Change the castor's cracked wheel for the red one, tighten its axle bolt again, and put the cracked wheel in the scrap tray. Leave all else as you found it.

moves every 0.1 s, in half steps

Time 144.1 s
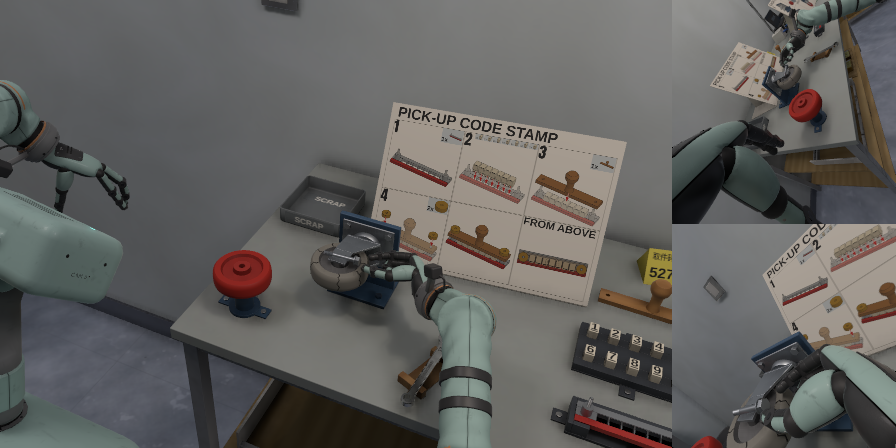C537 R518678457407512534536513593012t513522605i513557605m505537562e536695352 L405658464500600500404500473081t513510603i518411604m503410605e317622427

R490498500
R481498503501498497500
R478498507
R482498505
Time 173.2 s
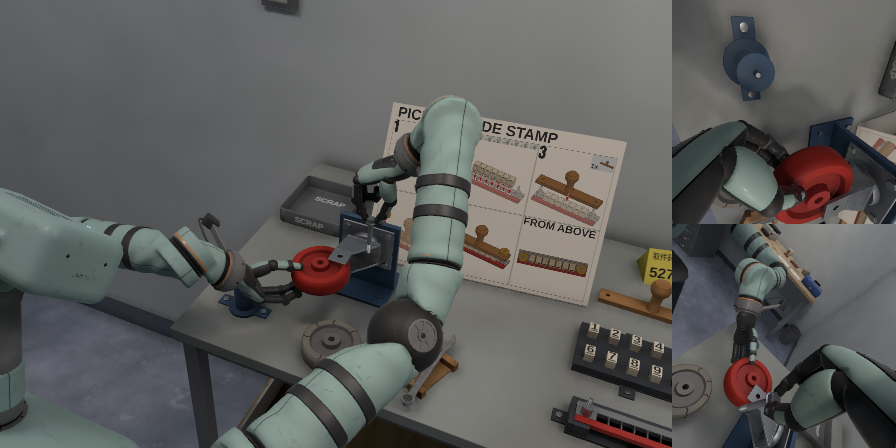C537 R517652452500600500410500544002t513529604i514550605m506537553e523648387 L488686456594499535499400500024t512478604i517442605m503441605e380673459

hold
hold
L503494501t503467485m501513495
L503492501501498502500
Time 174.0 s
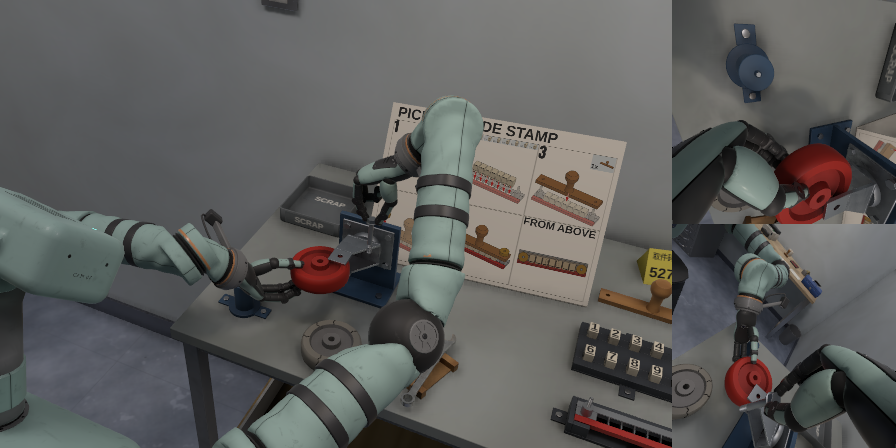C537 R516651452500600500410500544002t513529604i514550605m506537553e523648387 L488685456593504536505400497023t515478604i517442605m504443605e381669459

L512496504
L516496506
L502498499
L499496498
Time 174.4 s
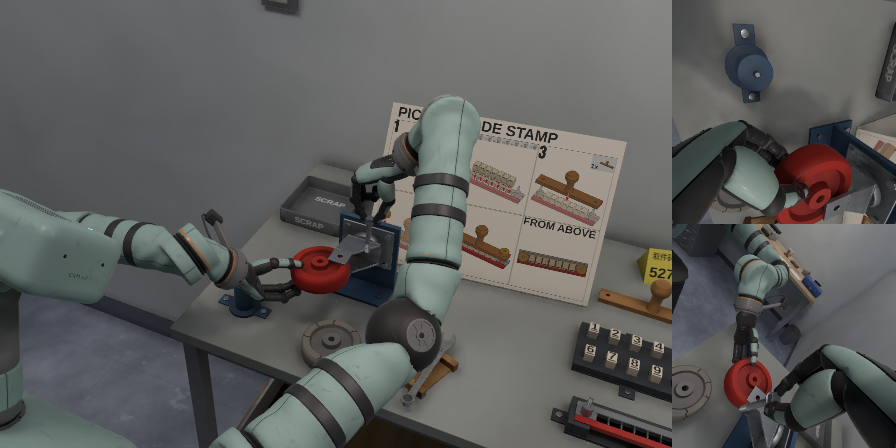C537 R516651452500600500410500544002t513529604i514550605m506537553e523648387 L487685456593503536505400497023t515478604i517442605m504442605e381669459

hold
L502494499
hold
hold
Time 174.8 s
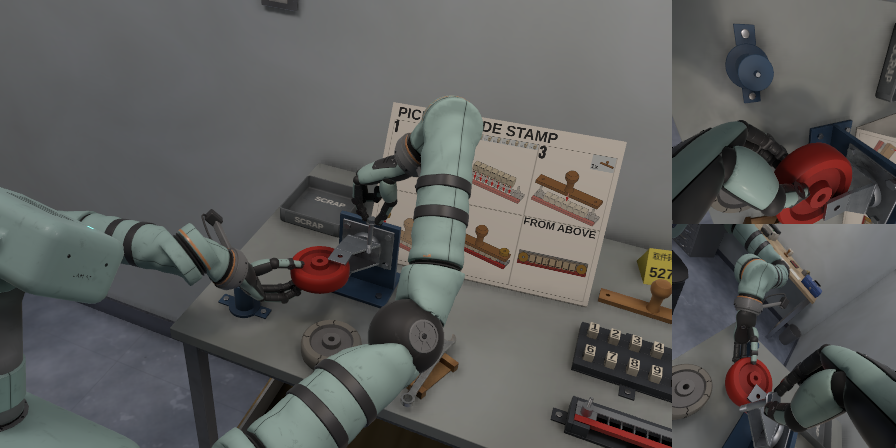C537 R516651452500600500410500544002t513529604i514550605m506537553e523648387 L488685456593504536505400497023t516478604i517442605m504442605e381669459

hold
L502496499506500501500
L501496497509500503500
L505496497507500503500
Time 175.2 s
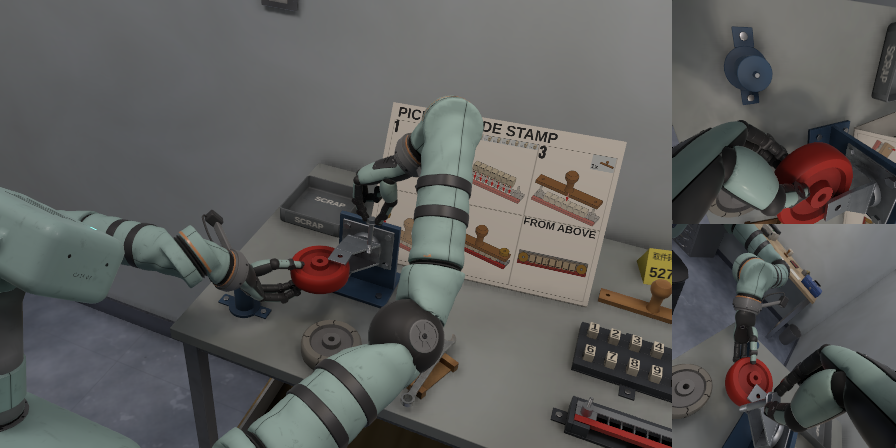C537 R517651452500600500410500544002t513529604i514550605m506537553e523648387 L488685456593504536507400493023t516478604i517442605m504442605e382669459

L509496499504500502500
L511496502
L515496504
L518496505
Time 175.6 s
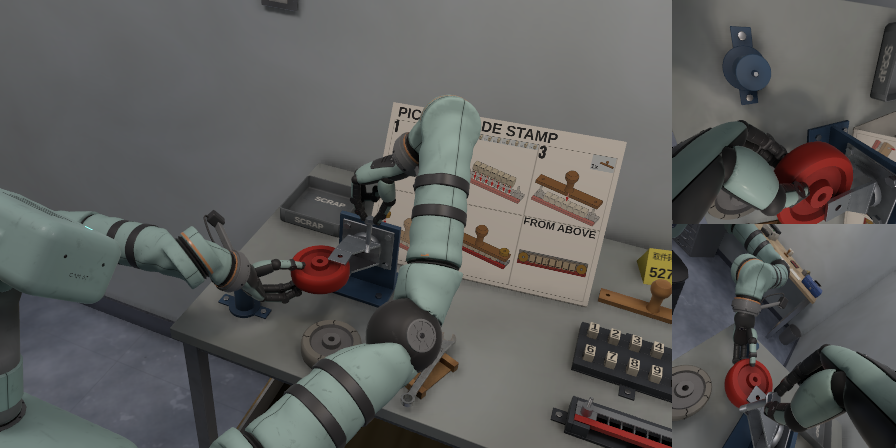C537 R516651452500600500410500544002t513529604i514550605m506537553e523648387 L488685456593504536507401492023t516477604i516441605m504442605e383668458

L502496499
hold
hold
hold
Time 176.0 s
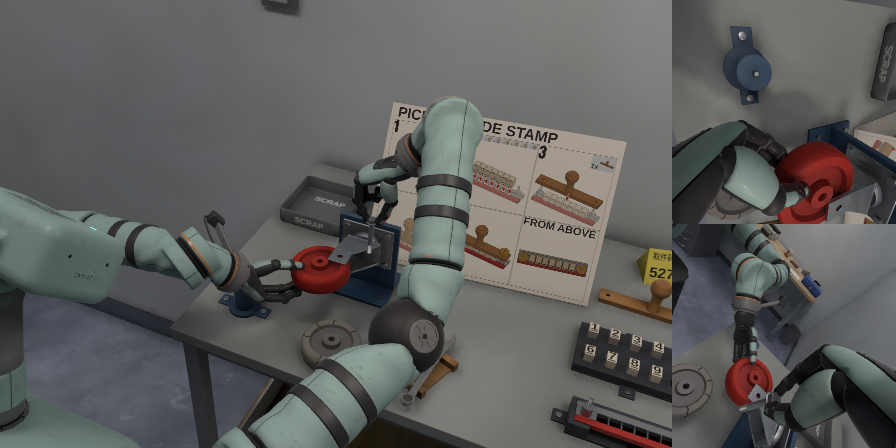C537 R517651452500600500410500544002t513529604i514550605m506537553e523648387 L488685456593504536507401492023t517478604i516441605m504442605e382668458

hold
hold
hold
L502494496503502505500
L502494496504502509500
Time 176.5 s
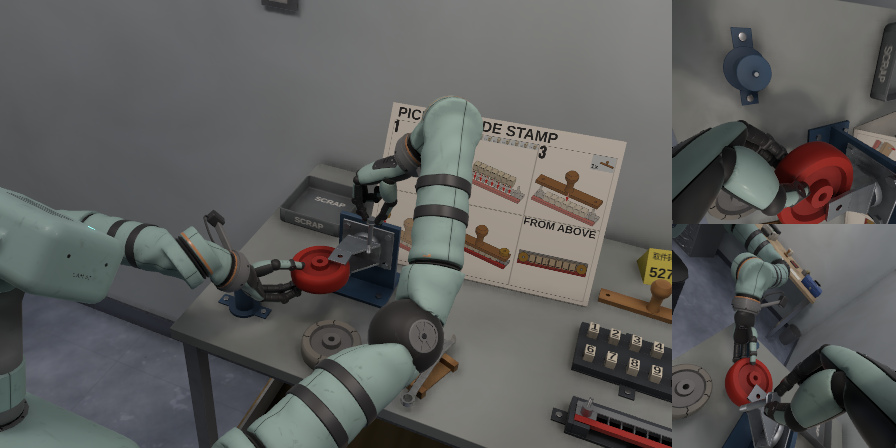C537 R516651452500600500410500544002t513529604i514550605m506537553e523648387 L488685456593505536509401491023t517478604i516441605m504442605e383668458

L507496500
L511496502
L515496504
L519496504
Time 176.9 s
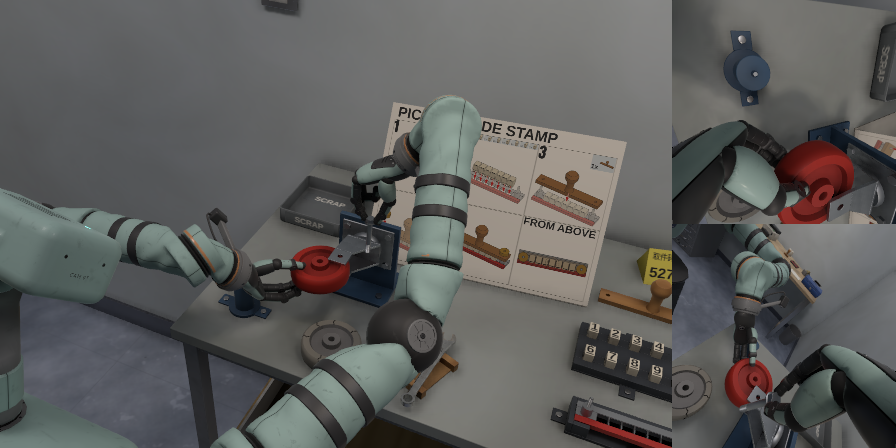C537 R516651452500600500410500544002t513529604i514550605m506537553e523648387 L488685456593507536511401491023t517477603i516441605m504442605e384667458

L502498499
L501496497
hold
hold
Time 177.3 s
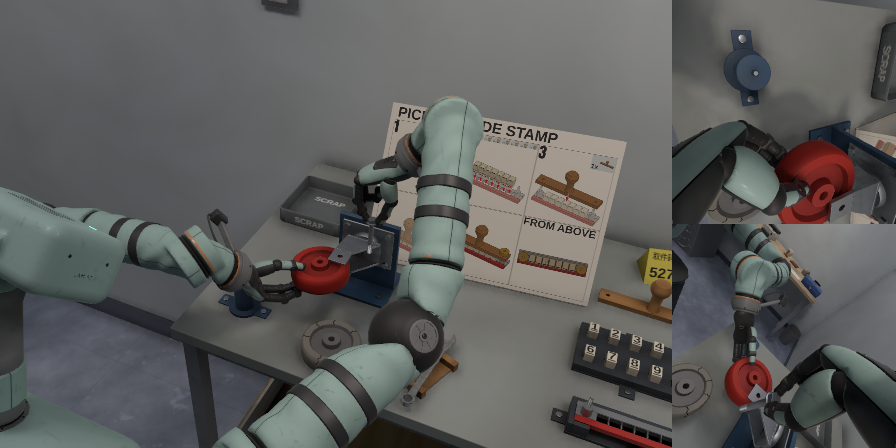C537 R517652452500600500410500544002t513529604i514550605m506537553e523648387 L488685456593507536511401491023t517477604i516441605m504442605e384667458

hold
hold
L502494499501500502500
L501494497502500503500
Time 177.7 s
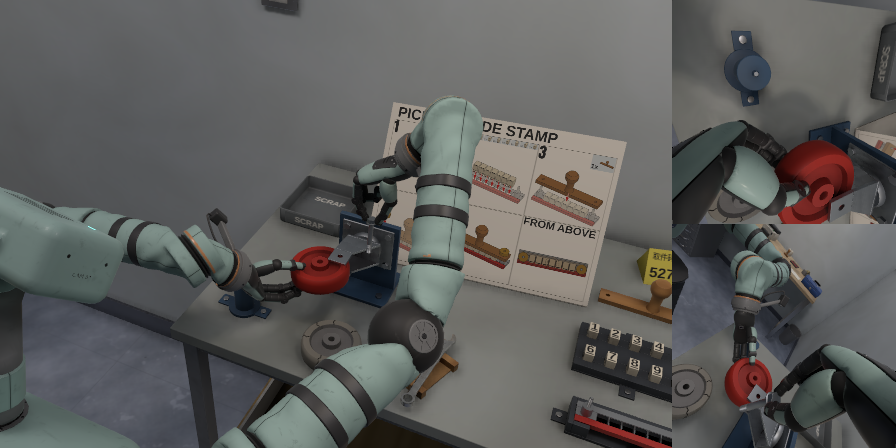C537 R517651452500600500410500544002t513529604i514550605m506537553e523648387 L488685456593508536512401490023t517477604i516441605m504442605e384666458

L499496496503500505500
L497496495503500505500
L497496495
hold
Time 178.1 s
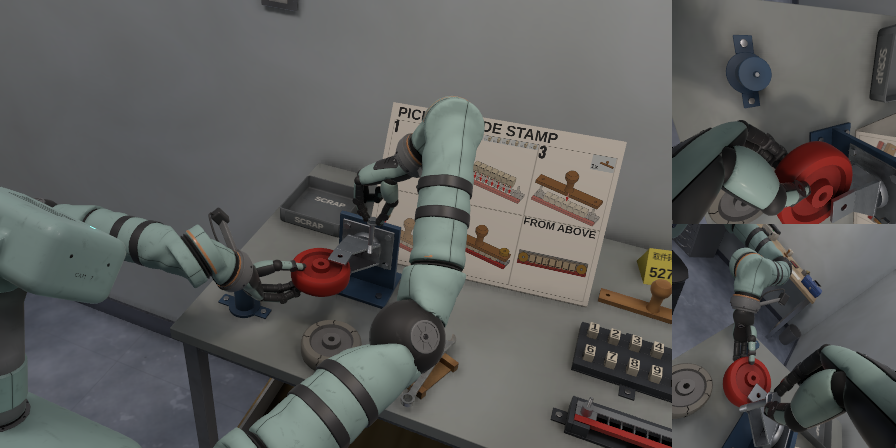C537 R517652452500600500410500544002t513529604i514550605m506537553e523648387 L488685455593510536515402489023t517478604i516441605m504443605e385665458

hold
hold
hold
L494496499502500496500
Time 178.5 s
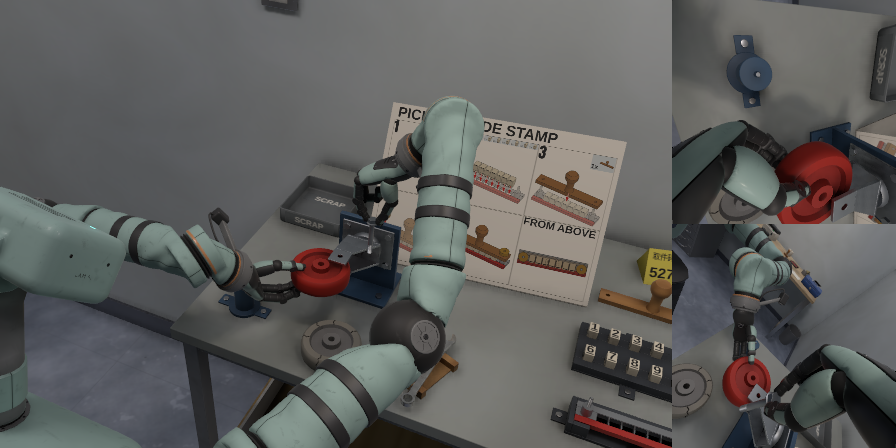C537 R517651452500600500410500544002t513529604i514550605m506537553e523648387 L488685455593510536515402489023t517478604i516441605m504443605e385665458

L493496500503500493500
L493498500501500494500
hold
hold
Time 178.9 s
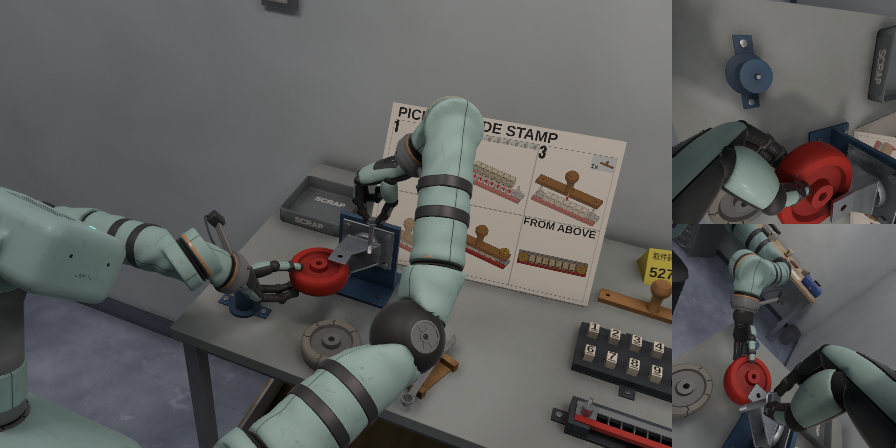C537 R517651452500600500410500544002t513529604i514550605m506537553e523648387 L487685455593507536512401488023t517478604i516441605m504443605e383666458

hold
hold
L499494498
L500494500
L500496500
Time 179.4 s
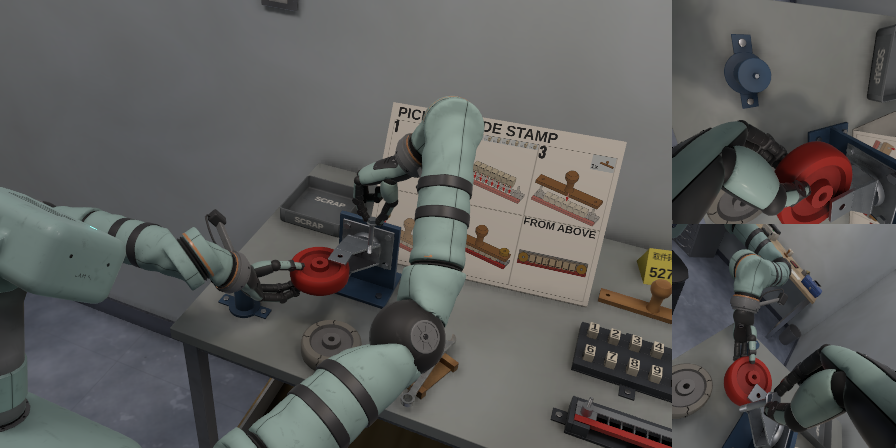C537 R517651452500600500410500544002t513529604i514550605m506537553e523648387 L488685456593507536512401488023t517478604i516441605m504443605e383666458

L500496500
L502496499
L502496499
L503496501
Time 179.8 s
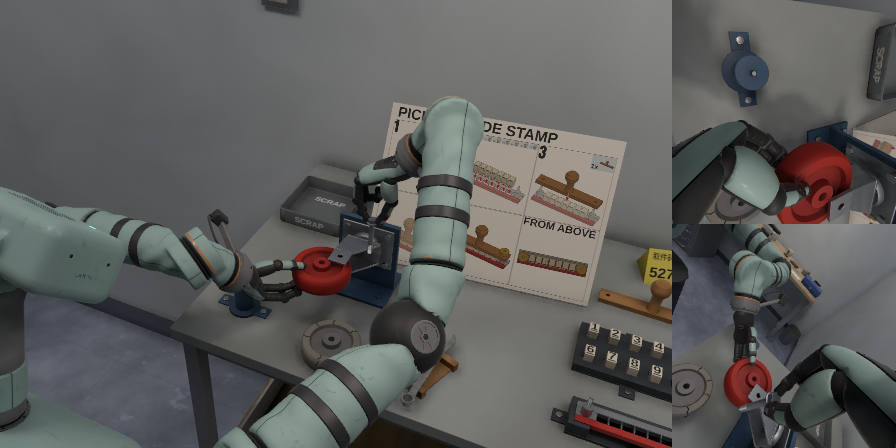C537 R517651452500600500410500544002t513529604i514550605m506537553e523648387 L489685456593507536512401488023t517478604i516441605m504443605e384666458

L506496501
L506494501
L507494503
L507496503
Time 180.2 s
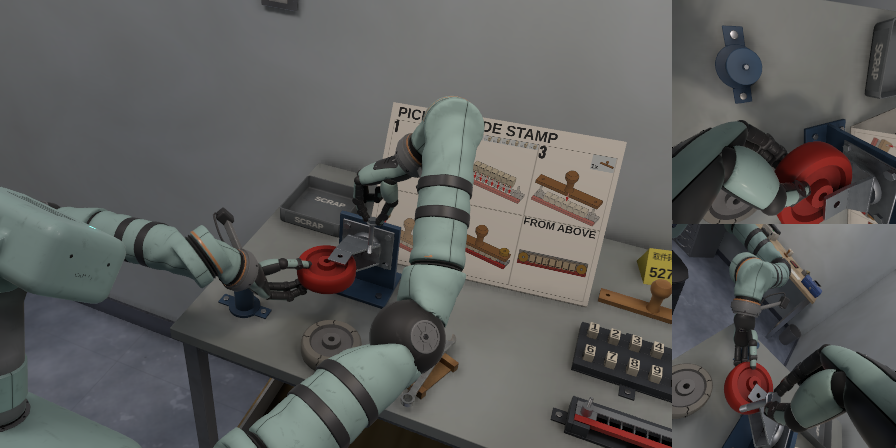C537 R517651452500600500410500544002t513529604i514550605m506537553e523648387 L491685457593507536512401488023t517478604i516441605m504443605e386666458

L508496502
L508496502
L507496503
L507496503
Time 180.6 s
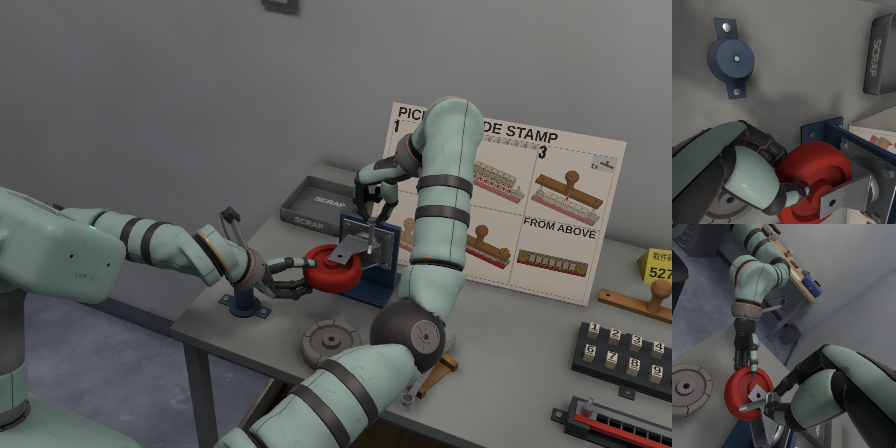C537 R517651452500600500410500544002t513529604i514550605m506537553e523648387 L493685458593507536512401488023t517478604i516441605m504443605e387666457

L507496503
L507496503
L506494501
L504494499
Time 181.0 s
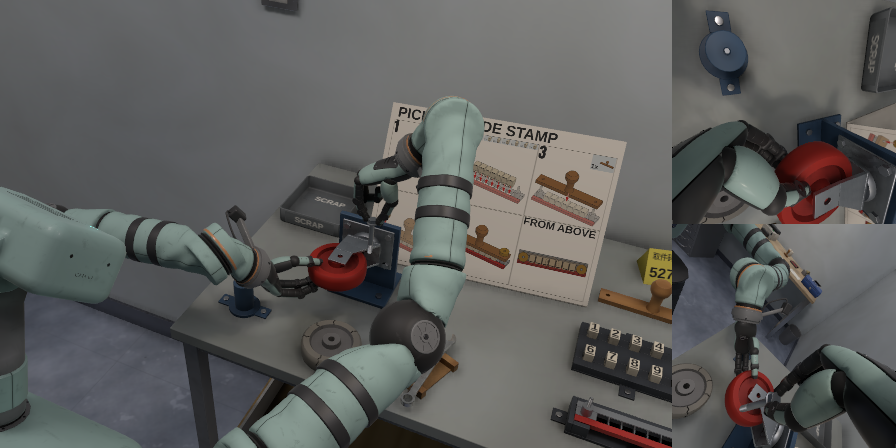C537 R517652452500600500410500544002t513529604i514550605m506537553e523648387 L495685459593507536512401488023t517478604i516441605m504443605e389666456

L502496499
L500496500
hold
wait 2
Lt500483495i500514497m500507498
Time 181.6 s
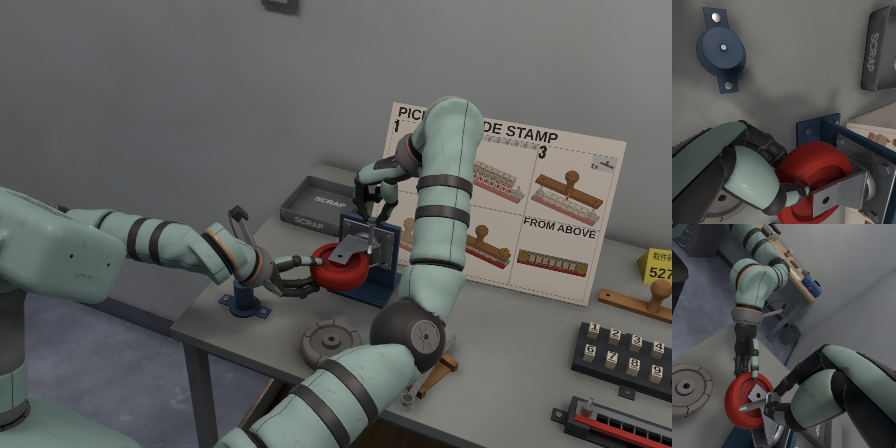C537 R517651452500600500410500544002t513529604i514550605m506537553e523648387 L496685459593507536512401488023t517478604i516441605m504443605e390666456

Lt500501500i500501500m500501500
Li500499500m500499500
Lt500501500i500498500m500498500
Lt500501500i500498500m500498500
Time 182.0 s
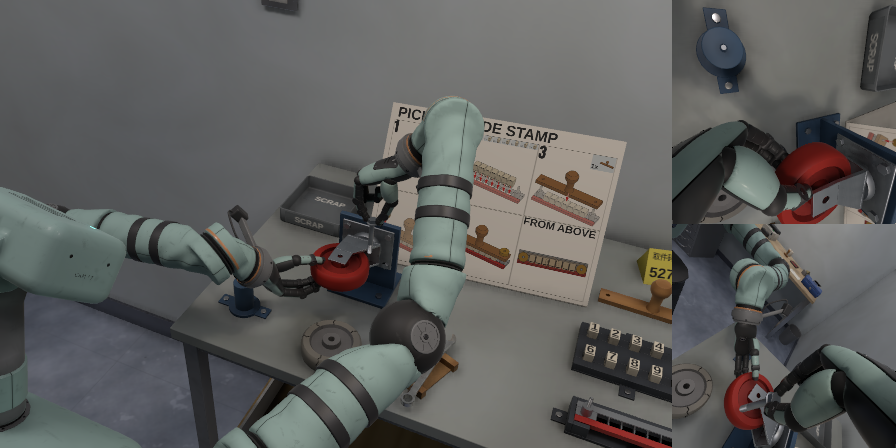C537 R517651452500600500410500544002t513529604i514550605m506537553e523648387 L496685459593507536512401488028t517480604i516439605m504441605e390666456

Lt500502500i500498500m500497500
L499498498t498508500i500491500m500492500
Lt497508500i501490500
Lt497506500i501493500
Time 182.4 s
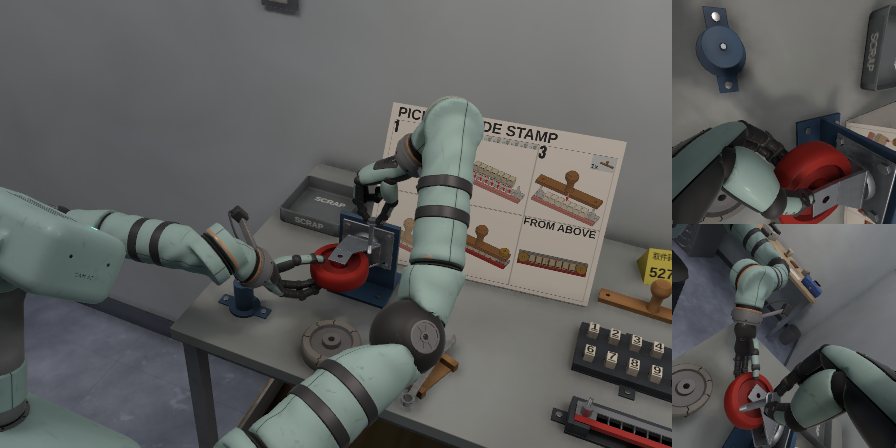C537 R517652452500600500410500544002t513529604i514550605m506537553e523648387 L496685459593507536512401488041t516486604i516431605m504434605e390666456

Lt497503500i501500500
R489498502502500499500 L491496497498500497500i501503500
R479504512506500498500 L480496492493500493500
R469508521508500497500 L471496489490500490500
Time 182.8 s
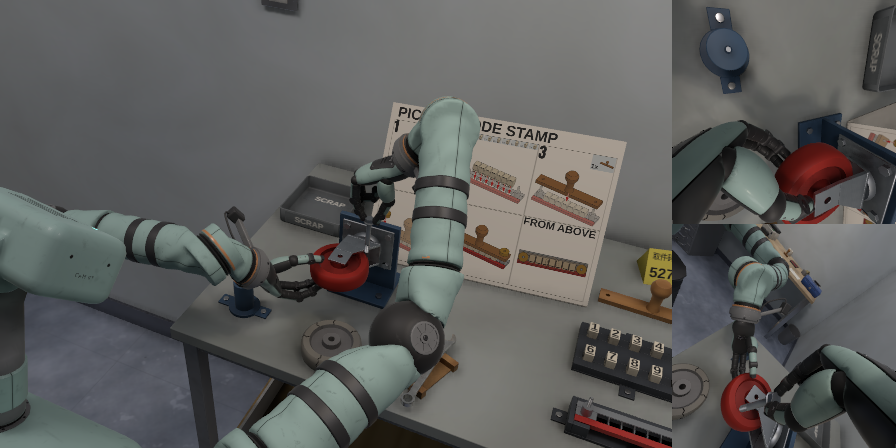C537 R515652454501600502410500544002t513529604i514550605m506537553e523650387 L494685458593505536509401490045t513489604i518432605m504432605e388667457

R461512529511500498500 L465496488488500489500
R460514530511500498500 L467492486488500489500
R465516526511500498500 L469480487490500490500
R472520519511500498500 L471458489493500493500
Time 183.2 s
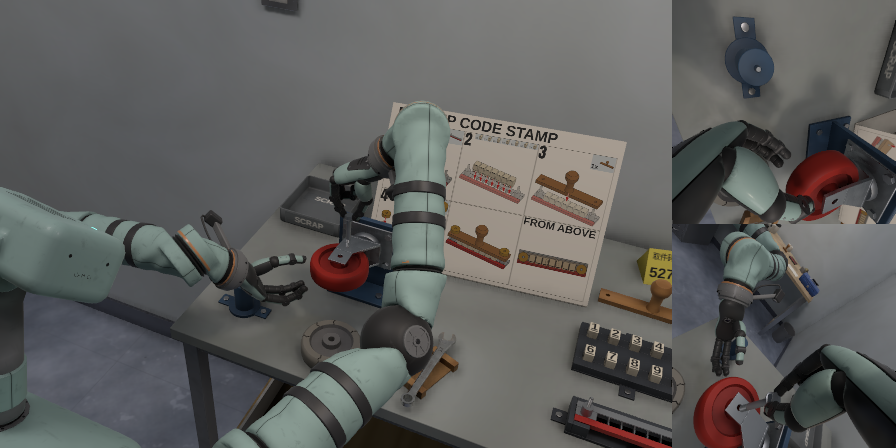C537 R507656460503600509410498544002t513529604i514550605m506537553e521655391 L487683455593500536501400498045t513489604i518432605m504432605e380669459

R482522510 L470432491
R491520504 L455424501500506500500
R496520501 L424434513500516500500
R494514499 L400446524500522500500
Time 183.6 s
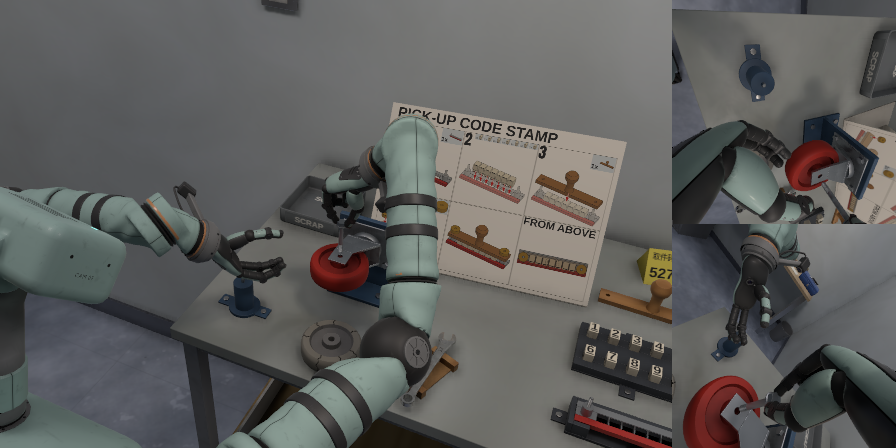C537 R505661462503599512410497544002t513529604i514550605m506537553e521661391 L477669456595500531500400500045t513489604i518432605m504432605e369661461

L390458531500524500500e377500501
R496498498 L389464532500524500500
L390466531500524500500
L397466529500524500500
